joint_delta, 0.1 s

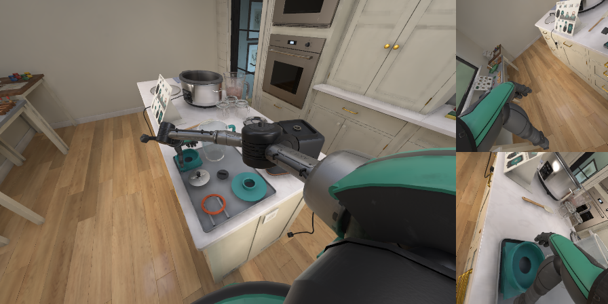R joints 73 13 -85 52 38 -77 78, 642 -143 50, -7 -11 -99, 84 -54 0, 96, tips 15 -23 117, 21 116 118, 4 117 119, -13 117 115, -28 114 95. L joints 30 78 9 113 79 -95 21, 411 406 375, 0 0 -100, -100 0 0, 96, tips 15 12 123, 21 -106 124, 4 -106 125, -13 -107 122, -28 -104 102. Torso joints 384. Base. Head -30 40. Camera 81 -42 538, 65 -38 -65, -50 -87 1

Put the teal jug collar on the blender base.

R494496499492496508502500t500500500i500500500m500499500r500500500l500500500 L500500501500500500500500 B500500500
